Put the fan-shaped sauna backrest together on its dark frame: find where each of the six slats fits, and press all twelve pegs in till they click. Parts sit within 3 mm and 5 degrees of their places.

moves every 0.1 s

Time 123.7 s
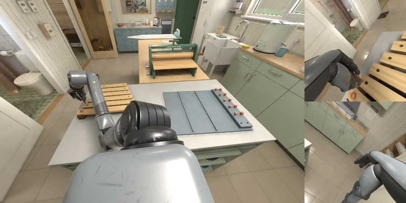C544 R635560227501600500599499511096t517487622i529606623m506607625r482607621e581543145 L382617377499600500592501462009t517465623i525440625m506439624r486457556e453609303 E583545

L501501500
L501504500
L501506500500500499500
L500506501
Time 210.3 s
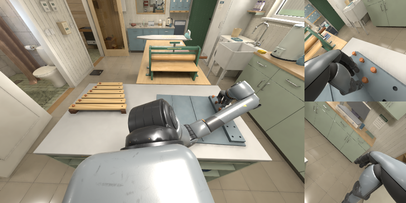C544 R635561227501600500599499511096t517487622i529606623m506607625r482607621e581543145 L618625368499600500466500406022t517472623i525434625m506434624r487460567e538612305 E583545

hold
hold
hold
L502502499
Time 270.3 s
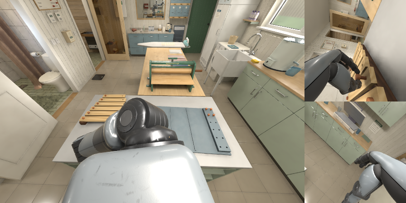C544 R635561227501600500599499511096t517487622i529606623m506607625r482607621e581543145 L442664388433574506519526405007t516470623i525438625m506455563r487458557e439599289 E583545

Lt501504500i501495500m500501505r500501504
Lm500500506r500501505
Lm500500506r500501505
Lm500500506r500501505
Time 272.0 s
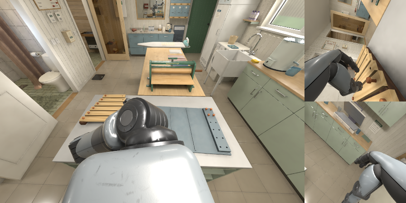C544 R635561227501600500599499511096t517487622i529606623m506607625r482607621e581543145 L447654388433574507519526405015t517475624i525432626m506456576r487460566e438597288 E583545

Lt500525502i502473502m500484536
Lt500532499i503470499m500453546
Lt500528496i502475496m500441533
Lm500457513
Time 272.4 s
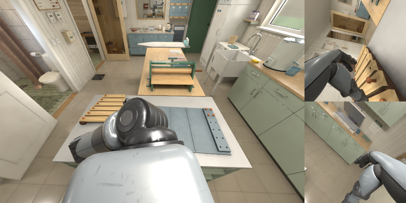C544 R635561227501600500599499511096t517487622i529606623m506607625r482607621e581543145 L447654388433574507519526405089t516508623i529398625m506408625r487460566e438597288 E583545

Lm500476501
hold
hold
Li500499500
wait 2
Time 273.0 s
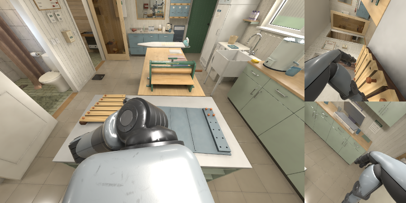C544 R635561227501600500599499511096t517487622i529606623m506607625r482607621e581543145 L447654388433574507519526405096t516513622i529395624m506393625r487460566e438597288 E583545

hold
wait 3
L499493500500499497500t500489502i500505501m500504500
L498485500500499494500
L497480500500498491500m500505500
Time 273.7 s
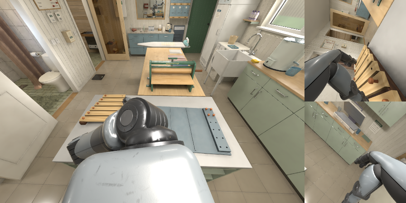C544 R635561227501600500599499511096t517487622i529606623m506607625r482607621e581543145 L446651388436577506521525405090t516505623i528401626m506396625r487460566e437596287 E583545

L496477501499498488500t500495500i500501499m500505500e492489494
L496476501499498486500t500496500i500499498m500505500e491488493
L495476501500497485500t500496500m500505500e493490492
L495477501500497484500t500495500m500505500
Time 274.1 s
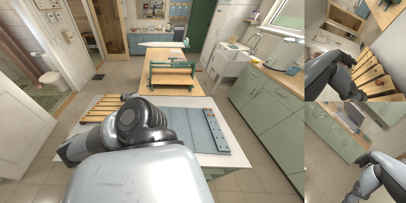C544 R635561227501600500599499511096t517487622i529606623m506607625r482607621e581543145 L445641388453588503529519406080t517499624i528404626m506402625r487460566e434592284 E583545

L496477501500497484500t500495500i500501499m500505500e499498491
L496478501500497484500t500495500i500505500m500505500e504506491
L496478501500497484500t500495500i499506500m500505500e507509492
L495477501500497484500t500496500i499506500m500505500e507509496
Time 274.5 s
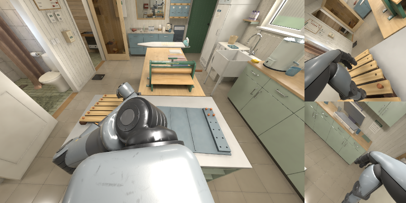C544 R635561227501600500599499511096t517487622i529606623m506607625r482607621e581543145 L444631389476597501537510408069t517494624i528408625m506408625r487460566e435593280 E583545

L495476501500497485500t500496500i499505500m500505500e507509499
L495476500499497486500t500496500i499506500m500505500e507510502
L496477501499498489500t500496500i499505500m500505500e507509505
L497481501500499493500t500496500i499505500m500505500e505507506
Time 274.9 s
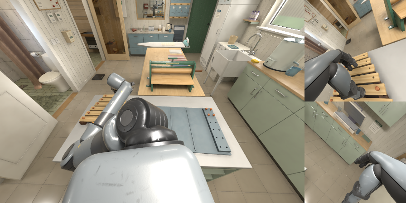C544 R635561227501600500599499511096t517487622i529606623m506607625r482607621e581543145 L443621389497600500542501409058t517489624i527414625m506414625r487460566e438597281 E583545

L498486501t500497500i499505500m500505500e503505505
L499493500t500497500i500505500m500505500e502503503
Lt500497500i500505500m500505500
Lt500497500i500505500m500505500
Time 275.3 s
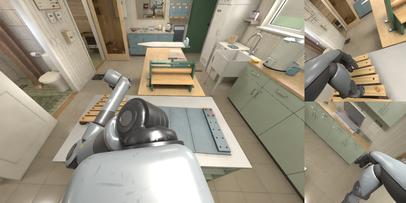C544 R635561227501600500599499511096t517487622i529606623m506607625r482607621e581543145 L442617389500600500542500409049t517485624i527420625m506420625r487460566e439598282 E583545

Lt500496500i500505500m500505500
Li500505500m500505500
Lt500496500i500505500m500505500
Lt500496500i500505500m500505500
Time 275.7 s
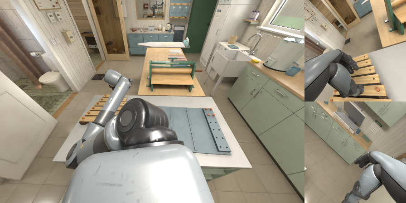C544 R635561227501600500599499511096t517487622i529606623m506607625r482607621e581543145 L442617389499600500542500409039t517482624i526426625m506426625r487460566e439598282 E583545

Lt500496500i500505500m500505500
R500501500 L500501500t500496500i500505500m500505500
R500506500e500506500 L500505500t500496500i500505500m500505500e500506500
R500513500e500513500 L500512500t500496500i500505500m500505500e500513500
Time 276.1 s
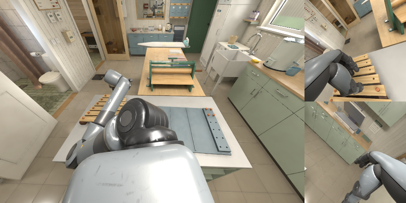C544 R635561227501600500599499511096t517487622i529606623m506607625r482607621e581543145 L442618389499600500542500409028t517477624i525432625m506432625r487460566e439598282 E583545

R500518500e500518500 L500518500t500495500i500505500m500505500e500518500
R500523500e500521499 L500523500t500495500i500505500m500505500e501521499
R500525500e500522499 L500525500t500495500i500505500m500505500e501522499
R500523500e500522499 L500523500t500495500i500505500m500505500e501521499
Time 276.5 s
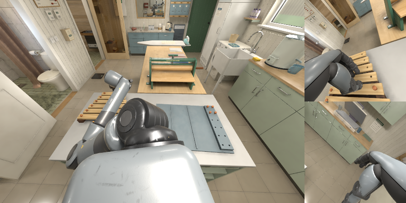C544 R635562227501600500599499511096t517487622i529606623m506607625r482607621e581544145 L442619389500600500542500409017t517472624i525438625m506438625r487460566e439599281 E583545

R500519500e500520500 L500519500t500495500i500505500m500506500e500519500
R500518500e500519500 L500519500t500495500i500505500m500506500e500519500
R500519500e500519500 L500520500t500495500i499505500m500506500e500520500
R500520500e500520500 L500520500t500495500i499506500m500505500e500520500
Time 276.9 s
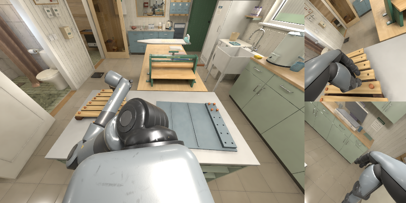C544 R635563227501600500599499511096t517487622i529606623m506607625r482607621e581544145 L442619389499600500542500409005t517466624i524444625m506445625r487460566e439599281 E583545

R500519500e500519500 L500518500t500495500e499519501
R499520500e500520500 L500519500t500495500e500520500
R500519499e500520500 L499519500t500495500e500520500
R500519500e500520500 L499519500t500496499i500503499m500502499e500520500
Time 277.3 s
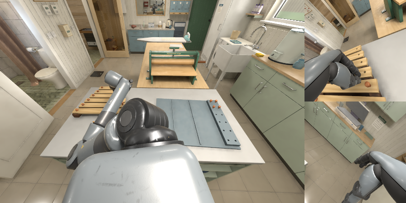C544 R635563227501600500599499511096t517487622i529606623m506607625r482607621e581544145 L442619389499600500542500409000t517461624i524448625m506449625r487460566e439599281 E583545

R500519500e500519500 L500519500t501493497i500505498m500504498r500500498e500520500
R500519500e500519500 L500520500t501492497r500500497e500520500
R500517500e500519500 L500517500t500496499i500503499m500501499e499519501
R500512500e500516501 L500511500t500497499i500502499r500500497e498516502
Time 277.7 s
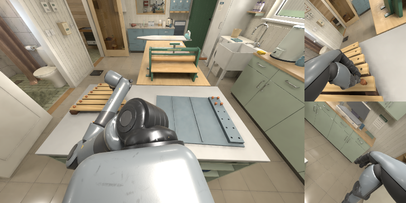C544 R635562227501600500599499511096t517487622i529606623m506607625r482607621e581544145 L442619389499600500542500409000t517459623i524449625m506450624r487460564e439599281 E583545

L500505500e498508501
Lr500499498
L500500499500500499500
hold
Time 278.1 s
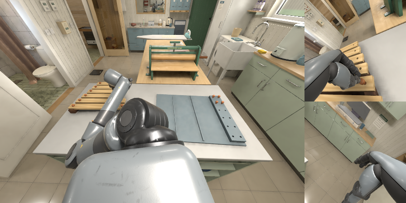C544 R635560227501600500599499511096t517487622i529606623m506607625r482607621e581543145 L442617389500600500542500409000t517460623i524448625m506450624r487459561e439598282 E583545

hold
L501505501
L501510501500500501500
L500512501
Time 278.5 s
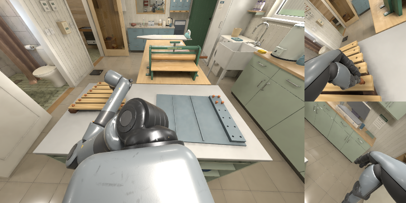C544 R635560227501600500599499511096t517487622i529606623m506607625r482607621e581543145 L443619389500600500542500409000t517460623i524448625m506450624r487459561e439599281 E583545

L500512500
L500512500
L500511500
L500512500t501495498i500506499m500503500
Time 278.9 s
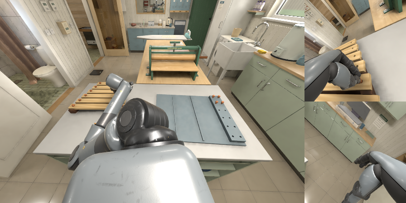C544 R635561227501600500599499511096t517487622i529606623m506607625r482607621e581543146 L442624390499600500542501409000t517460623i524448625m506451623r487459561e441600281 E583545

L500513500t501494498
L500515500
R499500502 L500517501
L500518501
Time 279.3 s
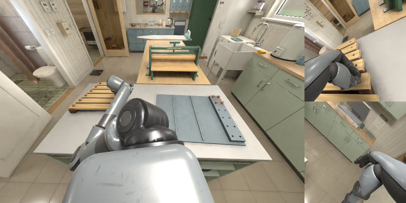C544 R635561227501600501599499511096t517487622i529606623m506607625r482607621e581543146 L442626390499600501542501409000t516461623i524450625m506453623r487459561e441601281 E583545

L500516500
L500514500
L500515500
Lt501492498i500502498m500499500r500500499
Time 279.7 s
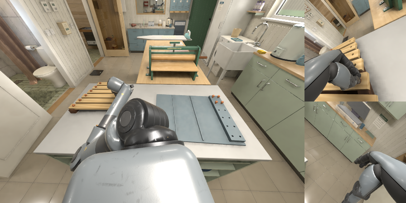C544 R635561227501600501599499511096t517487622i529606623m506607625r482607621e581543146 L442627391498600501542502409000t516460623i524450625m506453623r487459561e442602281 E583545

hold
Lt501491497i500503498m500501500r500499498
Lt502490497i500504498r500499498
L500512500
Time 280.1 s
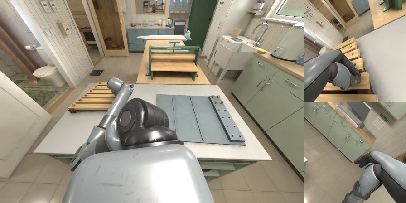C544 R635561227501600501599499511096t517487622i529606623m506607625r482607621e581543146 L442627391498600501542502409000t516459623i524450625m506452623r487458559e442602281 E583545

L501498500t502489497i500504498m500503499r500499498
L505483501t502490497i500502499m500502499
L521477503500504499500t502495498i500498500m500498500r500501501
L539482502500507500500t501505499i501491500m500489501r500502506
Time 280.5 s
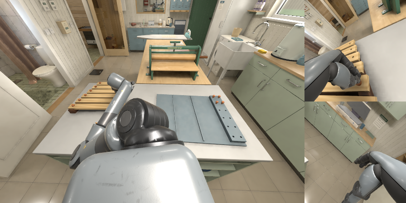C544 R635560227501600500599499511096t517487622i529606623m506607625r482607621e581543145 L447622390500600500540500408000t516460623i524450624m506451623r486457558e441601282 E583545

L549490502500509500500t501512500i501484501m500485501r500502507
L553496503500509500500t500512501i501486500m500485502e504504516
L553499504500509500500t500509501i501489500m500491501r500500504e506504518
L552499504500509499500e508505519
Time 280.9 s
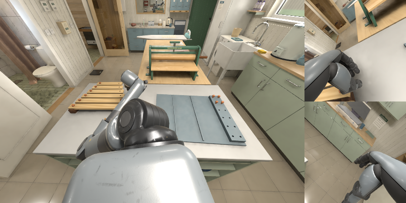C544 R635561227501600500599499511096t517487622i529606623m506607625r482607621e581543145 L469619391499600500528500404019t517471624i525435625m506435625r487459565e443603289 E583545

L552499503500510499500
L553499502500510499500
L553499501500509500500
L553499501500509500500
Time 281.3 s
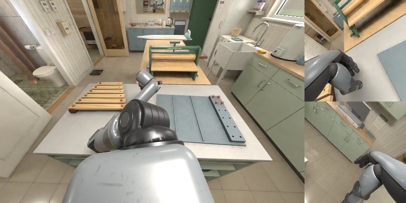C544 R635561227501600500599499511096t517487622i529606623m506607625r482607621e581543145 L493619392500600500514500401022t517472624i525434625m506434625r487459567e448606299 E583545

L553499501499510499500
L553500501499510499500e515503527
L552499500500509499500e517502527
L552499500500509499500e520502526
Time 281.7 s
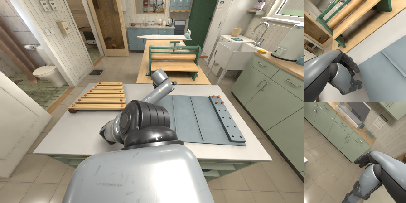C544 R635561227501600500599499511096t517487622i529606623m506607625r482607621e581543145 L516619392500600499499499400022t517472624i525434625m506434625r487459567e456607311 E583545

L552499500500510500500
L553499499500510500500
L553499498500509499500
L553499498500509499500
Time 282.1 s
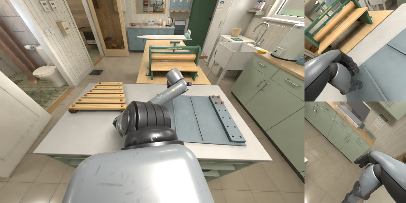C544 R635561227501600500599499511096t517487622i529606623m506607625r482607621e581543145 L540619392500600499485499401022t517472624i525434625m506434625r487459567e467608322 E583545

L552499498500510499500
L552499498500510499500e528496521
L553499497500509499500
L553499497501509499500
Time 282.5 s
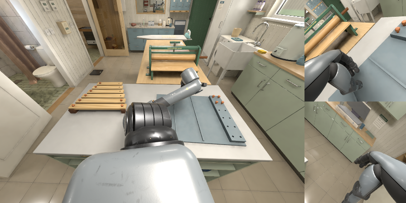C544 R635561227501600500599499511096t517487622i529606623m506607625r482607621e581543145 L563618391500600499471499404022t517472624i525434625m506434625r487459567e481607332 E583545

L553499496501510499500
L552499496500510499500
L552499495500509499500
L553499495500509499500
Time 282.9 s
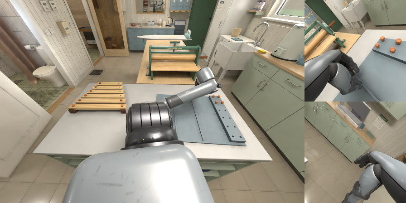C544 R635561227501600500599499511096t517487622i529606623m506607625r482607621e581543145 L587618389500600499457499410022t517472624i525434625m506434625r487459567e497604337 E583545

L553499495500510499500e536489508
L552500495500509499500e536488506
L550502494500508499500
L546504494500506498500
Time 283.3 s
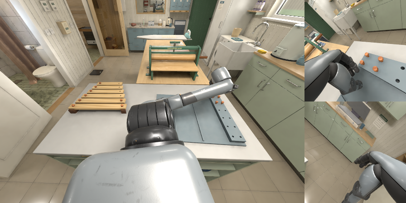C544 R635561227501600500599499511096t517487622i529606623m506607625r482607621e581543145 L609618387500600498445499416022t517472624i525433625m506434625r487459567e515599340 E583545

L534507495
L520509497500501499500
L508506498
hold
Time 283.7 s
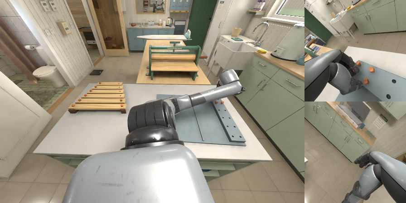C544 R635561227501600500599499511096t517487622i529606623m506607625r482607621e581543145 L620621385501600498443499418022t517472624i525433625m506434625r487459567e522597338 E583545

hold
hold
L502505498501500501500
L503511496502500501500
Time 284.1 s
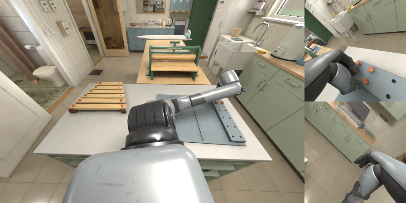C544 R635561227501600500599499511096t517487622i529606623m506607625r482607621e581543145 L620622385501600499443500418022t517472624i525433625m506434625r487459567e523598338 E583545

L503516496
L502518496
L501516498
L500514499t500496500i500504500m500503500
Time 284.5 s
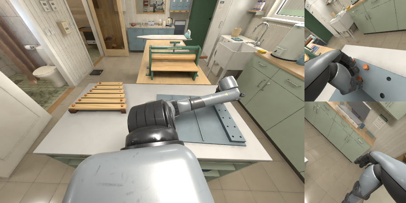C544 R635561227501600500599499511096t517487622i529606623m506607625r482607621e581543145 L621629384500600500443500418022t517472624i525433625m506434625r487459567e522600336 E583545

L500510500t500494500i499506500m500506500
L500506500t500494500i499506500
L500503500t500495500i499506500m500506500
Lt500499500m500503500
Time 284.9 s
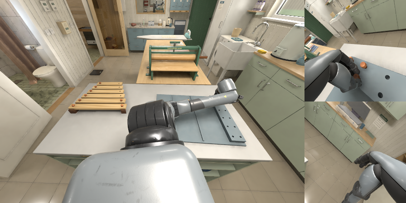C544 R635561227501600500599499511096t517487622i529606623m506607625r482607621e581543145 L621632384500600500443500418012t517467624i525439625m506439625r487459567e522601335 E583545

Lt501493497i500504498m500504498r500500499
Lt502485494i500506497m500506496r500500497
L500501500t502479492i499508496m500508495
Lt502481493m500508496r500500497
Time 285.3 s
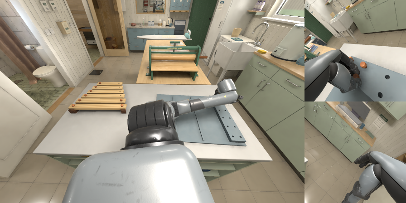C544 R635561227501600500599499511096t517487622i529606623m506607625r482607621e581543145 L621633383500600500443500418008t517465623i525441624m506440624r487459564e522601335 E583545

L500498500i499509497r500500497
L500489500t502483494
L499479500r500500497
L494469502500499500500
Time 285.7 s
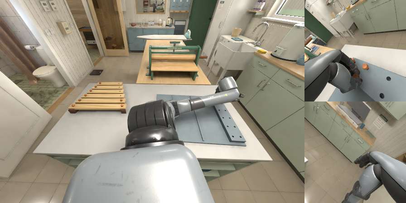C544 R635561227501600500599499511096t517487622i529606623m506607625r482607621e581543145 L621628384500600500443500418008t517465623i525441624m506440624r487459561e522600336 E583545

L486464505500497500500r500500497
L471469510500494500500
L457479515500490501500e473499510
L450488518500489501500r500499498
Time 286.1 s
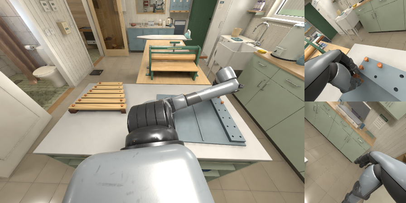C544 R635561227501600500599499511096t517487622i529606623m506607625r482607621e581543145 L609615388500600501451501413008t517465623i525441624m506440624r487459558e515598340 E583545

L447495518500488500500
L446499516499488500500
L447501515499488501500
L447501515500487501500
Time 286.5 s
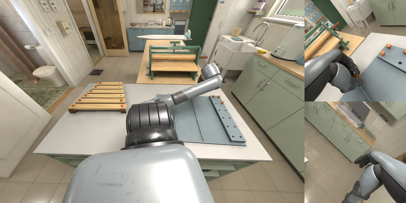C544 R635561227501600500599499511096t517487622i529606623m506607625r482607621e581543145 L586614395501600500467500406008t517465623i525441624m506440624r487458557e501601340 E583545

L446501514500487501500
L445501513500488501500
L445501512500488501500e468503491
L445501511499487501500e469502490
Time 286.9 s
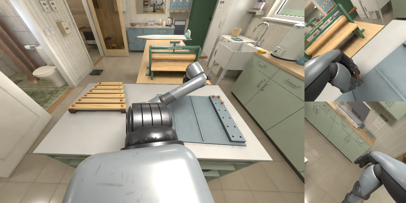C544 R635561227501600500599499511096t517487622i529606623m506607625r482607621e581543145 L562614401500600501485501401008t517465623i525441624m506440624r487458557e487604336 E583545

L445500510500487501500e472503489
L445500509500488501500e474504487
L446500508500488500500e475503486
L446500506500488500500
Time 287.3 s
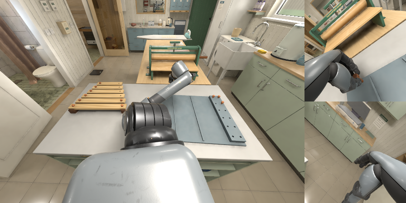C544 R635561227501600500599499511096t517487622i529606623m506607625r482607621e581543145 L538614405501600501504501400008t517465623i525441624m506440624r487458557e474606330 E583545

L445501505500487501500
L445500505499487501500
L445500504499488501500
L445500503500488501500e479499484
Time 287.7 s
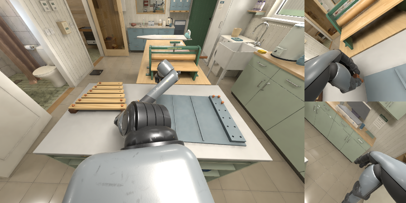C544 R635561227501600500599499511096t517487622i529606623m506607625r482607621e581543145 L514614407500600500523500403008t517465623i525441624m506440624r487458557e466607323 E583545

L445500502500488501500e479498484
L445500500500488500500e482498483
L446500499500488500500e484499483
L446500499500488501500e485498485
